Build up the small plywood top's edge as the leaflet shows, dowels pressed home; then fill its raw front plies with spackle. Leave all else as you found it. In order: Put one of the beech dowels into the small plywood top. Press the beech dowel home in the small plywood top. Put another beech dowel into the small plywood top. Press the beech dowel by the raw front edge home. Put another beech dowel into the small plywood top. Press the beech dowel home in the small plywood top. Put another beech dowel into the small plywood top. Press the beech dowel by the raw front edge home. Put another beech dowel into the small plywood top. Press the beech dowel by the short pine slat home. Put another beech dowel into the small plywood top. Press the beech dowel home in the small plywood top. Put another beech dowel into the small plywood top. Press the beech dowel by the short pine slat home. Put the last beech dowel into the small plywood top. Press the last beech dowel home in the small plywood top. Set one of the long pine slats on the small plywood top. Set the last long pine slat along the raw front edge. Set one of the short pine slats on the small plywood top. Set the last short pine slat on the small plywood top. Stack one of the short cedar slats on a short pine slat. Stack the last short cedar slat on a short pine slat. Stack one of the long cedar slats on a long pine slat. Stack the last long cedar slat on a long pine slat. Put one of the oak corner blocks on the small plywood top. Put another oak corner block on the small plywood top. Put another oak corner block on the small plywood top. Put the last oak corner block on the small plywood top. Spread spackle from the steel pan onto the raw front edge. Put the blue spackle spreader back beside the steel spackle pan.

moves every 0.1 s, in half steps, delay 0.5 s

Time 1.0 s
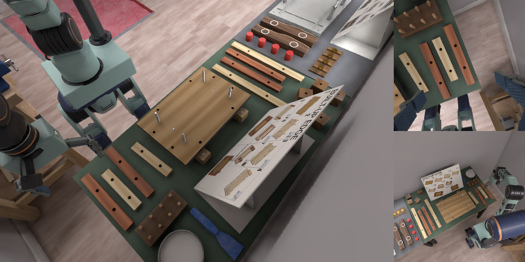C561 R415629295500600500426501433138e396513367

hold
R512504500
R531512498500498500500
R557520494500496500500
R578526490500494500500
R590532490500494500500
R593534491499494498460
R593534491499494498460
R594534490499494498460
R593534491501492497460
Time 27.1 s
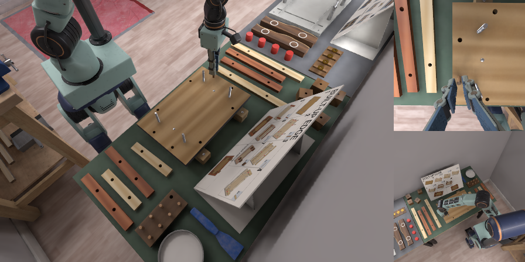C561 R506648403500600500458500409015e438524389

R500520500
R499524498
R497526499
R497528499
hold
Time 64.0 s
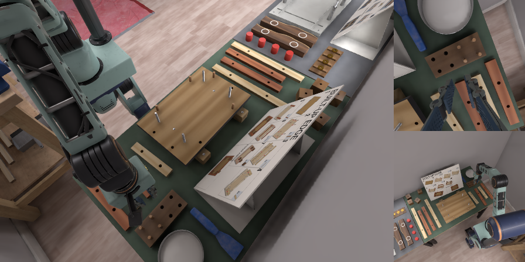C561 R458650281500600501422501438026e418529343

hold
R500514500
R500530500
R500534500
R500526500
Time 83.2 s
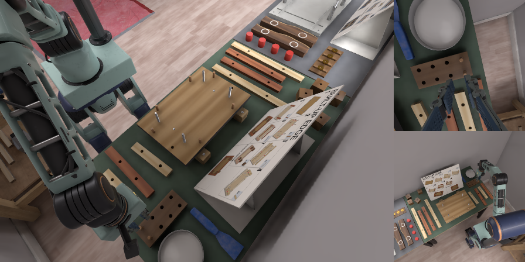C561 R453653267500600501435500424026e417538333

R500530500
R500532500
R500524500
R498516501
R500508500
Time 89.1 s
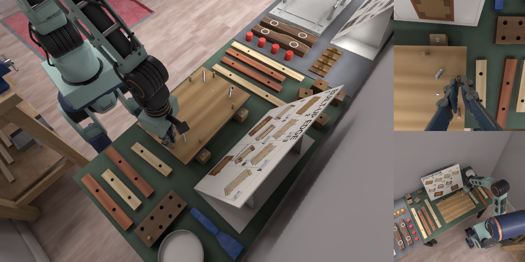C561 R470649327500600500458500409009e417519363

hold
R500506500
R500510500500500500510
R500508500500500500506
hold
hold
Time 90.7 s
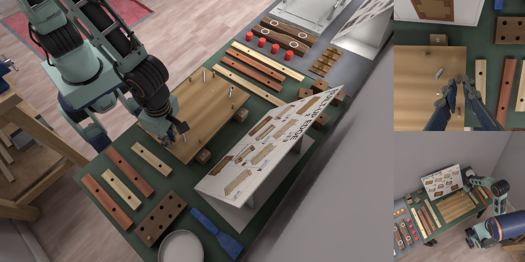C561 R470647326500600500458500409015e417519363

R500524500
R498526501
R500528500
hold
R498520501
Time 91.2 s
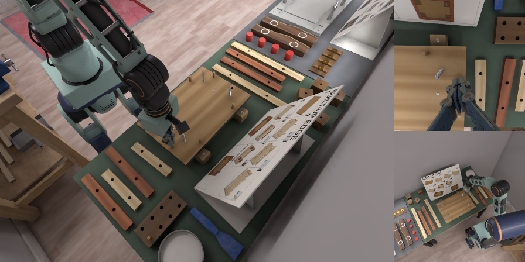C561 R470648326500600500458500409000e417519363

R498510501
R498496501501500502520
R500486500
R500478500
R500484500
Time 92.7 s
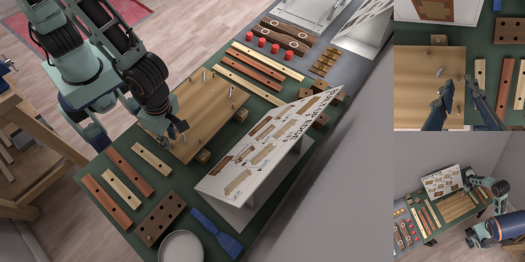C561 R470646326499600500458500409026e416518364

R483514403500510500500
R482516401500510500500
R482516404499510498500
R482518404497510499500
R482520404497510499500
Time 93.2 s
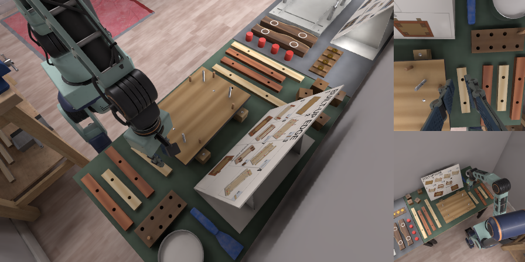C561 R467641308500600500452500412026e415520359

R482524404497510499500
R483528405497512499500
R485532413500510500500
R489536435500508500500
R492536460497506499500
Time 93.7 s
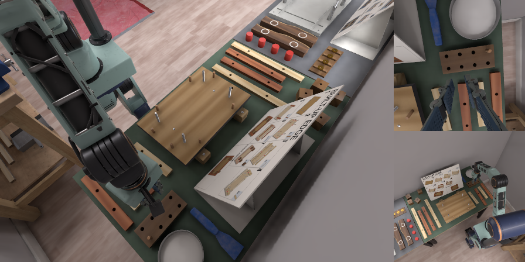C561 R463646282500600501444500417026e418529343

R498520485
R501506497
hold
hold
R500514500
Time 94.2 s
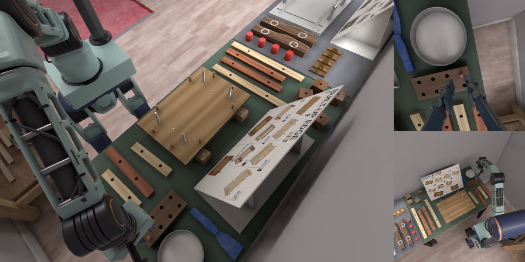C561 R459654260499600501437501422026e420544328

R500530500
R500534500
R500526500
R500516500
R500508500
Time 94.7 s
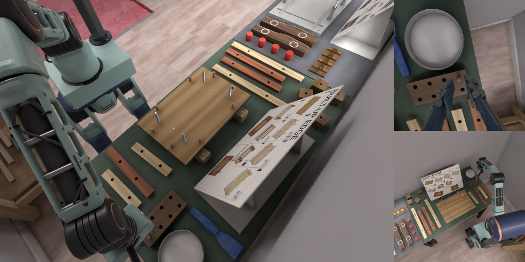C561 R459656259500600500436500423026e421546327

hold
hold
R500500500500500500474
hold
hold
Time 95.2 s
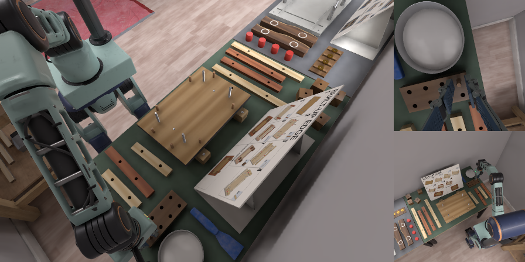C561 R459663259500600500437500423026e422549325

hold
hold
hold
hold
hold
R500476500
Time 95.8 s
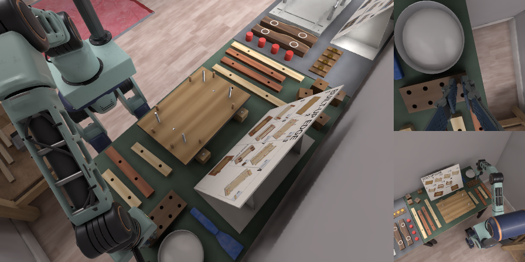C561 R459663259500600500437500423010e422549325

R504450507
R519440535500502500500
R534446568500504500500
R545456590500506500500
R548466595501506502500
R548476595503506501500
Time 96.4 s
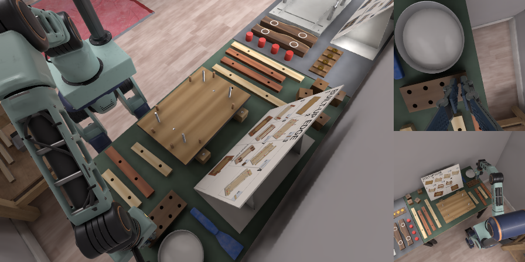C561 R459661259500600500437500423009e421548325

R549480597503506501500
R549480597503506501500
R550480598
R550482598502504499500
R549482597500506500500
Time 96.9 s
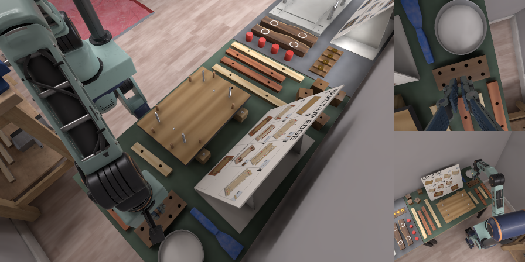C561 R468648277500600499434499425009e423535339

R549482597501506502500
R550480598503506501500
R550480598502506499500
R547482598502506499500
R550482598
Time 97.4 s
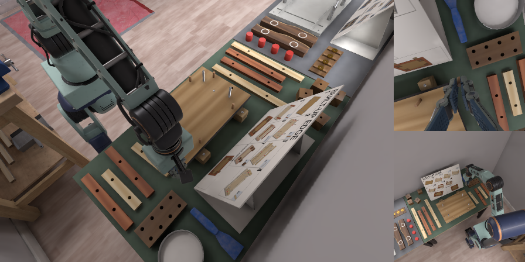C561 R481642303500600500430500429009e426526354

R549480597500504500500
R549480597500506500500
R549480597502506499500
R550482598502504499500
R550482598500504500500
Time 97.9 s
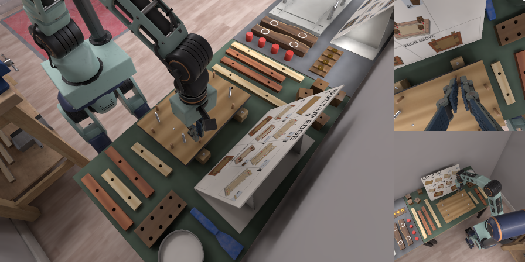C561 R494637330500600500426500433009e428522366

R550484598501506502500
R550490598502506499500
R549502597502506499500
R547514593
R538548571500504500500
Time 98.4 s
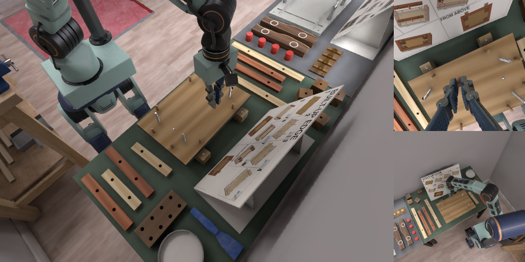C561 R507632356500600500423500437009e432522376

R524576544502504499500
R511580519
R503562505
R499534498499500498500
R499510498
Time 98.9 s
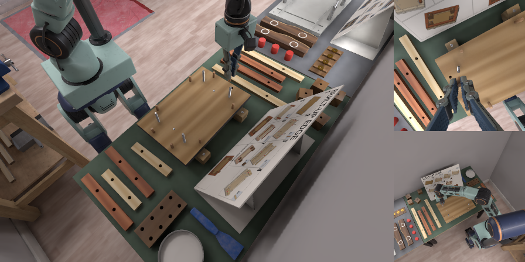C561 R520631383499600500420499440009e440526385

hold
hold
R499504498
R499506498
R500508500
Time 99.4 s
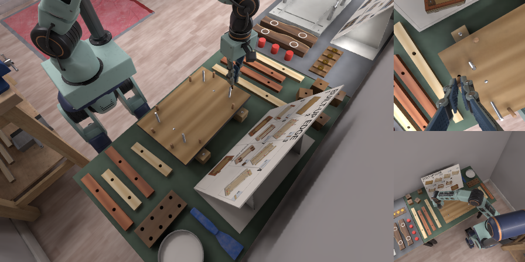C561 R523648389499600500419500442009e449532386

R500510500
R500510500
R500508500
R500506500
hold
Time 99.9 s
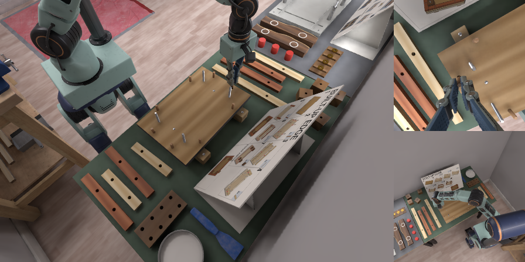C561 R523648389500600500419500442009e449533387

hold
hold
R499504498
R499508498500500500510
R499508498500500500506
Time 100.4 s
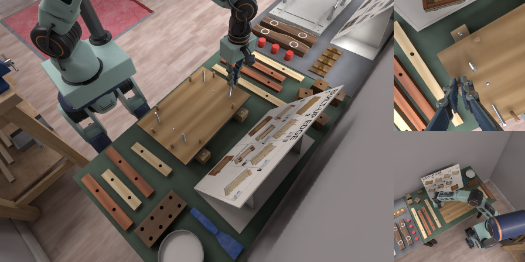C561 R523650389500600500419500442009e450533386

hold
hold
R501496502
R503484501
R500472500
R500476500
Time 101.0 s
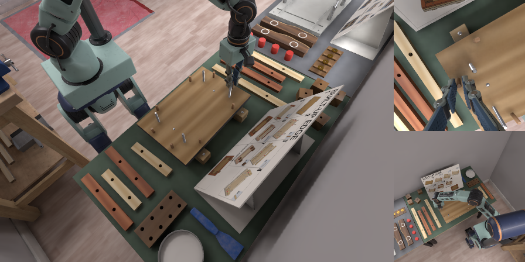C561 R523652389500600500419500442015e450534386

R500490500500500500485
hold
R500504500
R498510501
R500514500
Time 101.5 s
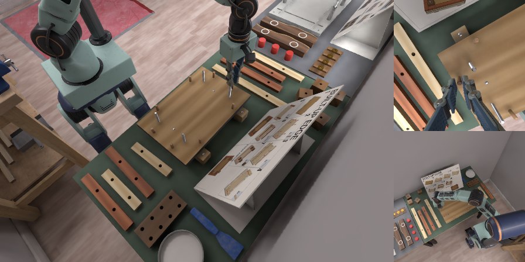C561 R523648389500600500419500442015e449533386

R499522498
R499524498
R497528499
R497528499
R497522499
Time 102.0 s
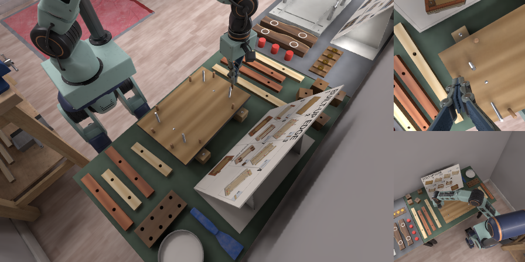C561 R523647389500600500419500442000e448532386

R497520499
R497508499
R497496499499500503520
R497484499
R500478500
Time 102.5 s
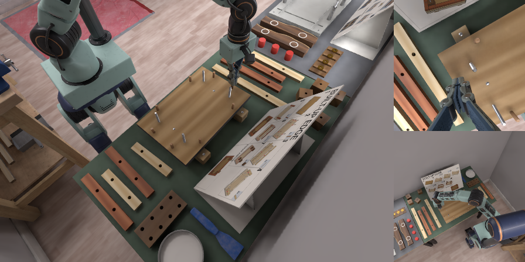C561 R524649389501600500419501442000e449533386

R500484500
hold
hold
hold
hold
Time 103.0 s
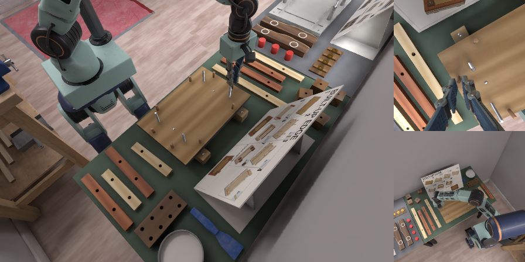C561 R523647389500600500419500442020e448532387

hold
R500478500
R505456504500500500520
R525456518500494500500
R546480533500486500500
R561520543500480500500
R566554547500480500500
R557582540500480500500
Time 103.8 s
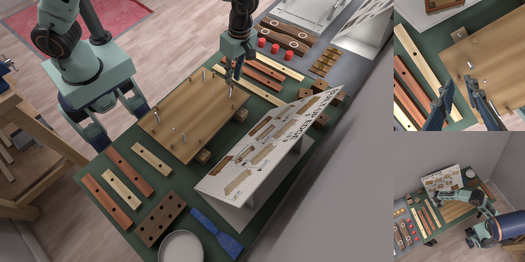C561 R523644389500600500419499442026e447531387

R545590531500480500500
R526580520501482497500
R511560507501488497500
R503532501501494497500
R500512500
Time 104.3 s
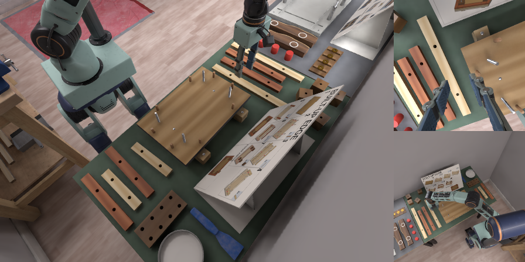C561 R535643397499600500427499432046e455539390

hold
hold
R500516500
R500534500
R500538500
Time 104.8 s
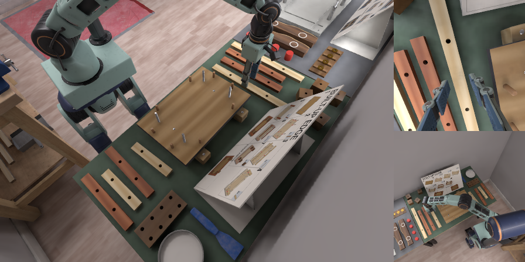C561 R542661402499600499437499423046e465551391

R500530500
R500518500
R500510500
hold
R500500500
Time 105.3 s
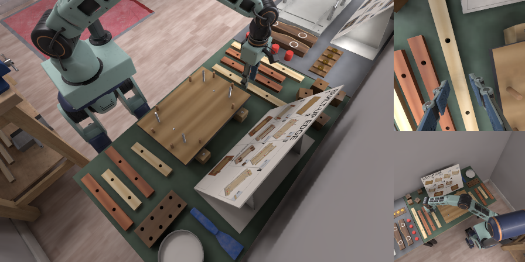C561 R541665402500600500437500423046e465553391

R500500500500500500460
R500500500500500500460
R500500500500500500460
R500500500500500500465
hold
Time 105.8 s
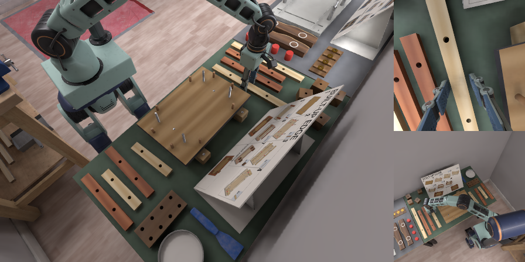C561 R541670402500600500437500423046e467555391

hold
hold
hold
R500480500500496500500
R500456500500490500500
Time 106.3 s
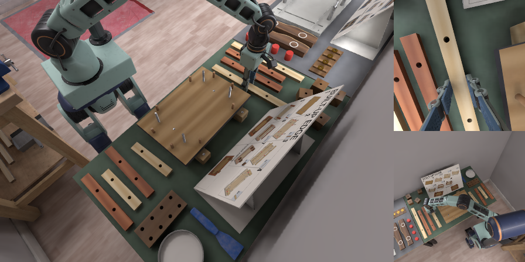C561 R541670402500600500437500423031e467555391

R502434499500478500500
R501422497500468500500
R500416496500466500500
R499416491500464500500
R500418488499464503500
R501420483499464503500
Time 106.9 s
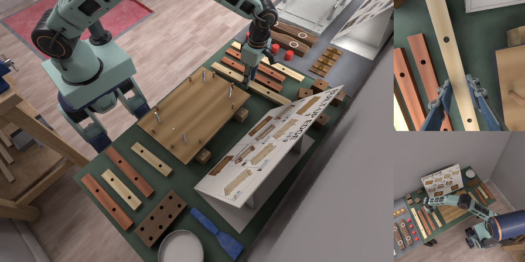C561 R541663402500600500441500419031e465553391

R501424474500464500500
R501430462500464500500
R499452444500464500500
R502476429500464500500
R493500422500464500500
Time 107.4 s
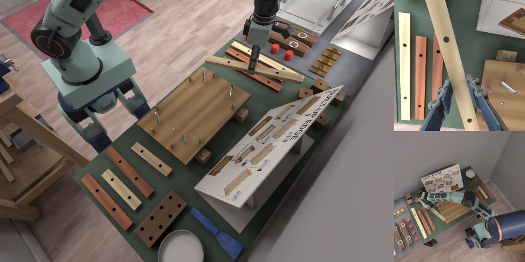C561 R542641400500600500471500404031e460544388

R486512422500464500500e487498452
R473516425500466500500e479490450
R462518429500466500500
R449518435498464501500
R443514441498464501500
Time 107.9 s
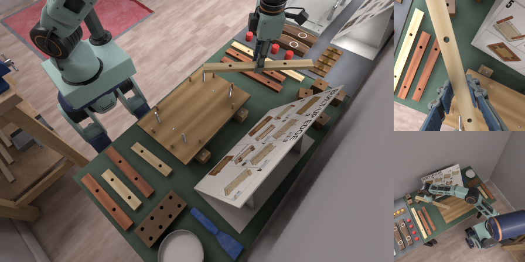C561 R542628386500600500505500400031e456541381

R440512447500464500500
R436514448500464500500
R432514450501464502500
R434516453499464503500
R436524457498464501500
